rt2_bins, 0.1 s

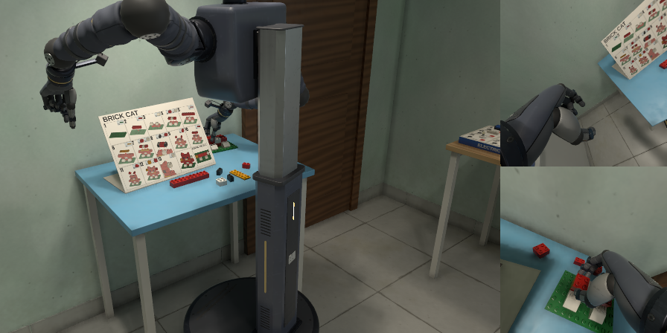R 473 -359 56, 10 22 -97, 91 -41 0, 25, tips 15 26 124, 24 66 125, 6 66 125, -10 43 57, -22 42 52. L 291 449 373, 0 0 -100, -94 34 0, 31, tips 15 -15 124, 15 -78 125, 6 -43 74, -10 -40 66, -21 -40 59. Base. Camera -778 1125 722, 52 -76 -39, -82 -57 -1

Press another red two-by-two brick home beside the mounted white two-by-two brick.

0 128 128 126 128 128 128 228 128 128 128 128 128 128 128 128 128 128 128 127 128 128 127 128 128 128 128 128 128 173 128 128 128 128 128 128 128 128 128 128 128 128 128 128 128 128 128 128
